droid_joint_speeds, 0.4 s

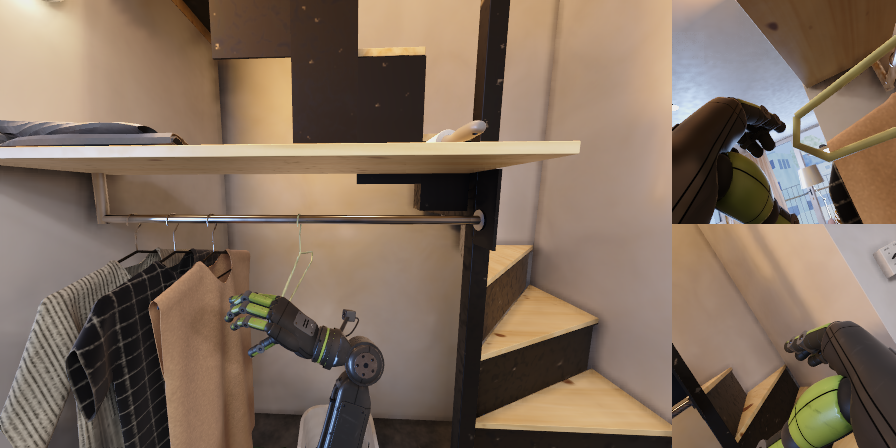R joints 95 87 -56 133 -123 30 -60, 415 -214 1394, 50 86 -8, 80 -43 42, 96, tips 15 -12 123, 21 106 124, 4 106 125, -13 107 122, -28 104 102. L joints 30 12 12 119 59 89 -146, 237 487 1225, -57 76 -30, 32 -13 -94, 81, tips 3 4 124, 21 -100 125, 5 -83 118, -12 -85 119, -23 -74 106. Torso joints 437. Camera 83 68 1468, 67 73 -12, 74 -67 0

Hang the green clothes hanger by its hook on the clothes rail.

[0.00, 0.00, 0.00, 0.00, 0.01, 0.01, -0.01, 0.00, 0.000, 0.000, 0.000, 0.000, 0.000, 0.000, 0.000, 0.000, 0.000, 0.000, 0.000, 0.000, 0.000, 0.000, 0.000, 0.02, -0.16, -0.53, 0.12, -0.42, 0.22, -0.32, 0.12, 0.000, 0.000, 0.000, 0.000, 0.000, 0.000, 0.000, -0.016, 0.011, 0.001, -0.016, 0.004, -0.001, -0.014, 0.005, -0.002]
